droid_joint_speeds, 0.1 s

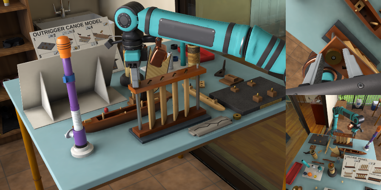R joints -56 9 71 0 99 160, 444 560 223, 0 0 -100, 97 -25 0, 39. Camera -693 697 724, 89 -12 -44, -17 -98 -7

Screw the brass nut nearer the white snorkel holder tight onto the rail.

[0.00, -0.01, 0.01, 0.00, 0.00, -0.59, 0.65]
